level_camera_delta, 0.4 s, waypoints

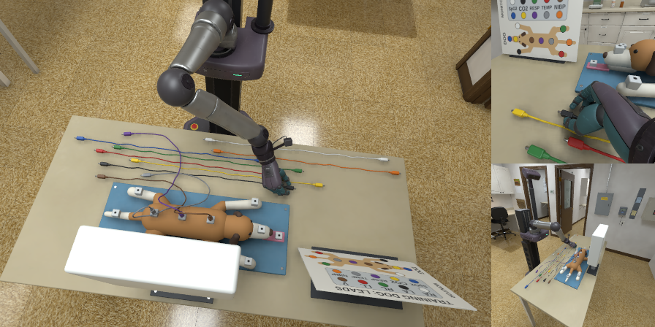R 215 1065 421, 61 79 -8, -13 0 -99, 10, tips 17 29 125, 15 64 125, 6 44 74, -10 40 66, -22 39 59. Base. Camera 1079, 5 90 44, 100 -5 0

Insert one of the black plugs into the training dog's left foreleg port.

R500502500500500500490t498508499i500493500m500500500r500500499l500500500 B500500500
